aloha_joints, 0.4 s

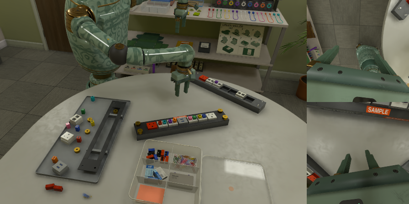R joints 86 23 -78 63 -140 109 35, 623 -184 92, 0 -1 -100, -53 -85 1, 44. L joints 105 65 -83 119 138 -121 97, 435 293 233, 0 0 -100, 0 -100 0, 110. Torso joints 256. Base. Camera 897 -1121 763, -33 72 -61, 91 42 1
[1.838, 1.129, -1.456, 2.085, 2.417, -2.118, 1.694, 1.00, 1.506, 0.407, -1.357, 1.099, -2.447, 1.897, 0.614, 0.40, 0.256, 0.000, 0.000, 0.000]

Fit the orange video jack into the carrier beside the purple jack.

[1.838, 1.129, -1.456, 2.085, 2.416, -2.118, 1.695, 1.00, 1.450, 0.776, -1.360, 1.469, -2.391, 1.872, 0.502, 0.22, 0.256, 0.000, 0.000, 0.000]
